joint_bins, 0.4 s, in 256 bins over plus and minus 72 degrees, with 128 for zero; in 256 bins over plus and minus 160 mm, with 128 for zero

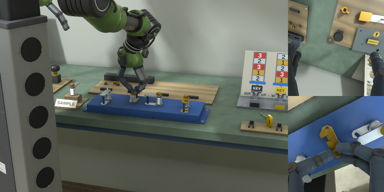R joints -15 -26 100 38 -71 88, 259 -119 55, 0 -7 -100, 8 -99 7, 5, tips 0 -11 129, 12 8 130, -12 13 131. L joints 14 -30 130 -31 -110 -77, 243 297 216, 8 -12 -99, -57 81 -15, 126, tips 0 75 145, 12 -74 147, -12 -74 147. Torso joints 833. Base. Camera -737 -1037 552, 70 62 -35, 65 -76 -1

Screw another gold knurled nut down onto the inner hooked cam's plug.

113 122 131 95 168 213 0 128 128 128 128 129 129 128 129 128 128 128 128 128 128 128 255 128 128 128 128 128 128 128 128 128 128 128 128 128
